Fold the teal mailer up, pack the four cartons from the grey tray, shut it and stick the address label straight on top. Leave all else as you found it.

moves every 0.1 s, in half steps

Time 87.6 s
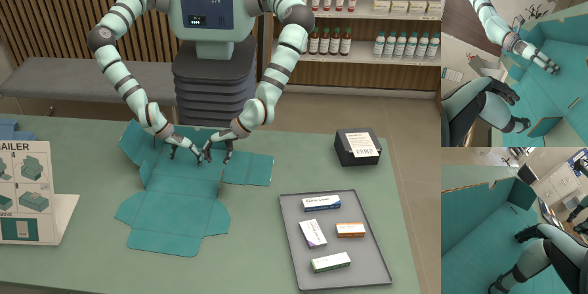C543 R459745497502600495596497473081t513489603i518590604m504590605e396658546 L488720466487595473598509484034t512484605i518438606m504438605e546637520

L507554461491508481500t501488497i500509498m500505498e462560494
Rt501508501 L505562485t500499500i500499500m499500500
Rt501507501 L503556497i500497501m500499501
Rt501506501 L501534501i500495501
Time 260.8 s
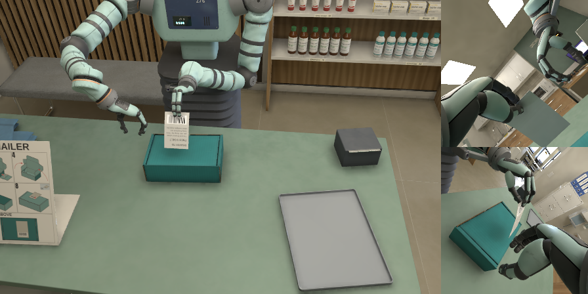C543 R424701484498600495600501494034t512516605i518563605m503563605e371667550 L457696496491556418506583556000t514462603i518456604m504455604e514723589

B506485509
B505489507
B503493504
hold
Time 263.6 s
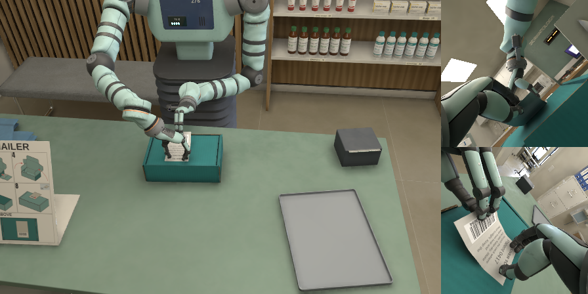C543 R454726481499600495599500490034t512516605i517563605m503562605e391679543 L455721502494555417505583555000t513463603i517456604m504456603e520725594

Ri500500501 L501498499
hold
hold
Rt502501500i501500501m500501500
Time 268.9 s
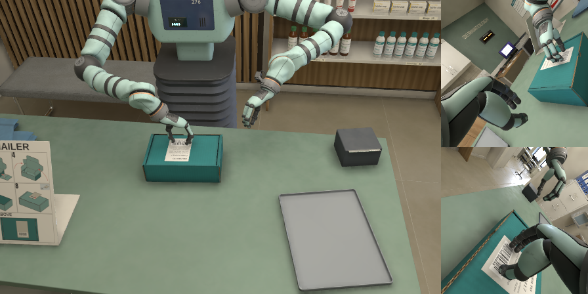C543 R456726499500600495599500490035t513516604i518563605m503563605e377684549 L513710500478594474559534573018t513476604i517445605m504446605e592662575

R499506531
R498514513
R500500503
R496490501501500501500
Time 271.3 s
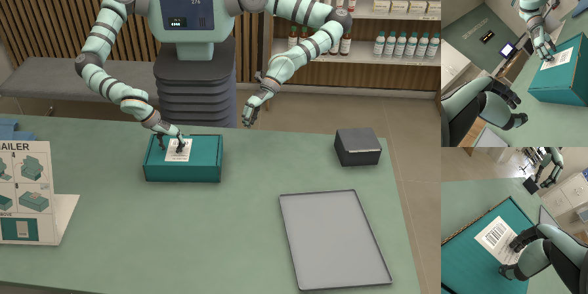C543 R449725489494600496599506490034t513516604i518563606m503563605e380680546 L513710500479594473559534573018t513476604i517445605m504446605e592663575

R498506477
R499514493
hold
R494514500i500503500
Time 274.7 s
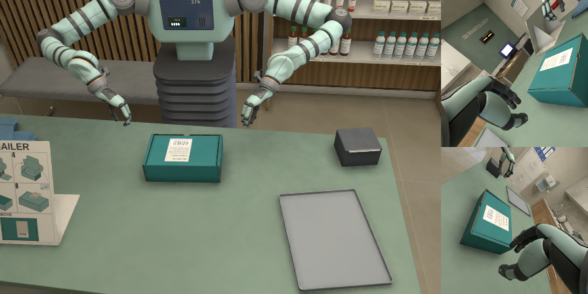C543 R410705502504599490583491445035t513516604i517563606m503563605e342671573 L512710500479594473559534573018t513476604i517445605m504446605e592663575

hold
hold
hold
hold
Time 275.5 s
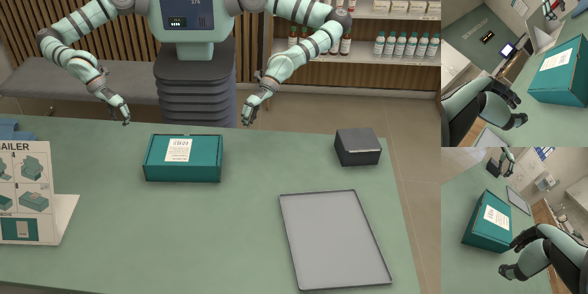C543 R410705502504599491583491445035t513516604i517563606m503563605e342670573 L513710501479594473559534573018t513476604i517445605m504446605e592663575

hold
hold
R485488511500504500500t500497500i501503499m500503500 L512484508t500503500i500496500m500496500
R471478521500506500500t500492500i501508499m500509500 L524472514t500509500i500491500m500490500
R466474528500506500500t500486501i500514500m500514501 L525466518t500514500i500486500m500485500
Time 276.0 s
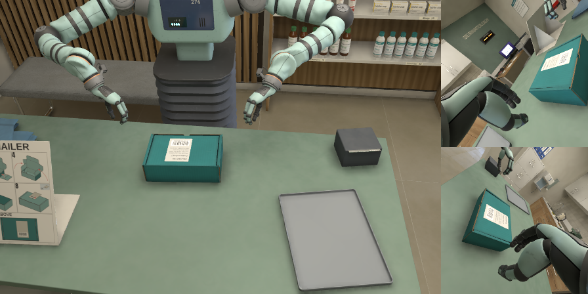C543 R408703503504599491582492443037t513515604i518564605m503564605e339668576 L515708501479594473559534573021t513478604i517444605m504444605e593658577

R466474528500508500500t500483500i500517500m500517500 L525466518t500518500i500483500m500483500
R466474526500508500500t500482499i500517500m500518500 L526468517t500519500i500482500m500482500
R469478523500506500500t500486499i500512499m500514500 L524470514t500518500i500482500m500482500
R482486513i500507499m500508500 L515480508t500516499i500485499m500484500
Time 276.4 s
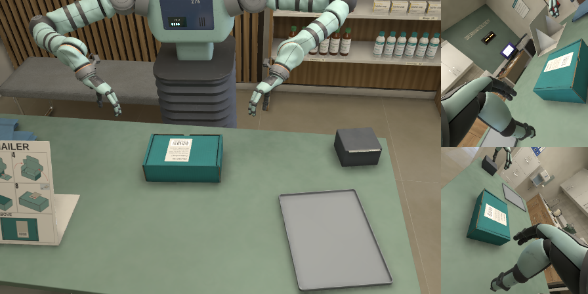C543 R400698510503599490578491438081t513493604i518587605m503587606e334662584 L521700505479594473559534573068t513501605i517420606m504420606e595646582

L506492503500498500500
hold
hold
hold
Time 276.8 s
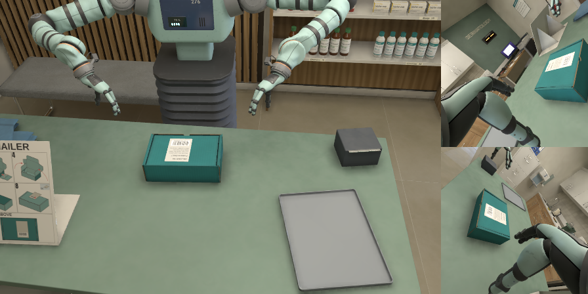C543 R399697510503599490578491438081t513490603i518589604m503590605e334662584 L522700505479594473558534574081t513510603i517411604m504410606e595645583

R498496504
hold
hold
hold
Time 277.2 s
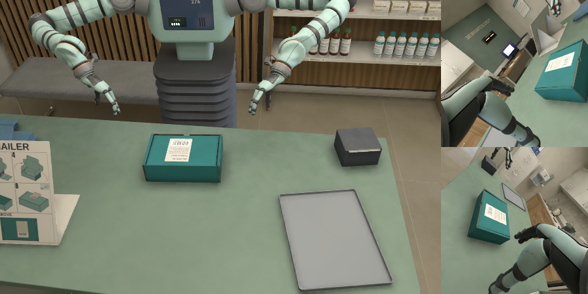C543 R399697510503599490578491438081t513490603i518589604m503590605e334661584 L522700505479594473558534574081t513511603i517411604m504410605e596645583

hold
hold
hold
hold
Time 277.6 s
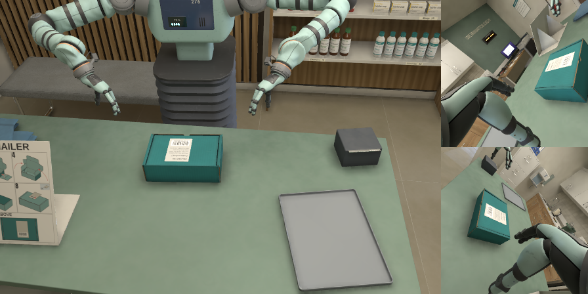C543 R399697510503599490578491438081t513490603i518589604m503590605e334661584 L522700505479594473558534574081t513511603i517411604m504410605e596645583

hold
hold
hold
hold
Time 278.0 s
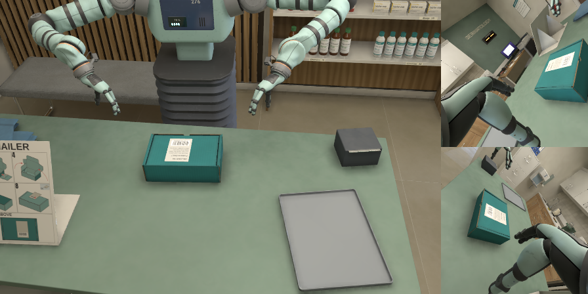C543 R399697510503599490578491438081t513490603i518589604m503590605e334661584 L522700505479594473558534574081t513511603i517411604m504410605e596645583

done
